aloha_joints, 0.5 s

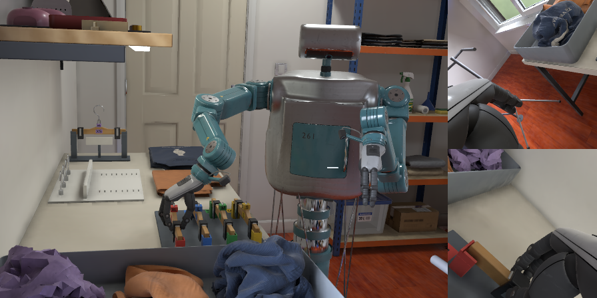R joints 93 30 -104 55 56 -79 103, 659 -374 70, 2 -4 -100, 38 -92 4, 14, tips 15 32 124, 23 61 125, 5 61 126. L joints 47 0 -21 110 0 -111 21, 543 119 165, 0 0 -100, -100 0 0, 96, tips 15 12 123, 21 -106 124, 4 -106 125. Torso joints 273. Base. Camera 1860 -54 548, -96 -16 -21, -17 98 4
[0.812, -0.007, -0.359, 1.919, -0.002, -1.931, 0.359, 1.00, 0.015, 0.012, 0.123, 0.021, -0.106, 0.124, 0.004, -0.106, 0.125, 1.626, 0.516, -1.819, 0.962, 0.970, -1.374, 1.797, 0.15, 0.015, 0.032, 0.124, 0.023, 0.061, 0.125, 0.005, 0.061, 0.126, 0.273, 0.000, 0.000, 0.000]

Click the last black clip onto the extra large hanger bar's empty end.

[0.820, -0.010, -0.361, 1.903, -0.003, -1.927, 0.359, 1.00, 0.015, 0.012, 0.123, 0.021, -0.106, 0.124, 0.004, -0.106, 0.125, 1.584, 0.487, -1.816, 0.893, 0.975, -1.338, 1.778, 0.00, 0.019, 0.067, 0.106, 0.020, 0.041, 0.117, 0.005, 0.042, 0.117, 0.272, 0.000, 0.000, 0.000]
